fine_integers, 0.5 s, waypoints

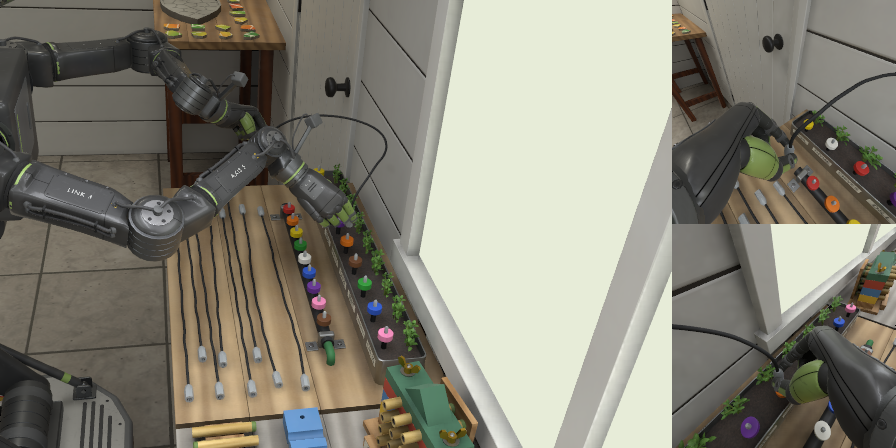R 720 -158 143, 59 27 -76, 40 -91 -1, 1, tips 15 35 124, 16 58 125, 7 45 63, -10 43 56, -22 42 50. L 591 98 176, 58 -26 -77, -41 -91 0, 3, tips 16 -34 124, 16 -59 126, 7 -46 62, -10 -43 56, -22 -42 51. Base. Camera 342 -1418 936, 23 82 -53, 97 -22 9
72000,-15768,14272,-27533,-5751,-10040,129,1512,3525,12402,1574,5824,12549,686,4483,6311,-972,4305,5593,-2211,4207,5041,59097,9810,17608,27676,-5965,10010,292,1646,-3411,12413,1647,-5855,12560,688,-4552,6237,-999,-4301,5604,-2197,-4175,5062,0,0,0

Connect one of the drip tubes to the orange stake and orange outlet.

72074,-15795,13838,-27538,-5743,-10052,49,1691,5265,11820,1890,4083,11854,682,4487,6306,-990,4240,5581,-2181,4210,5033,59014,9586,16990,27621,-6080,9969,0,1722,-4181,12207,1746,-5086,12325,684,-4552,6226,-1022,-4242,5588,-2160,-4178,5052,54,-47,-1
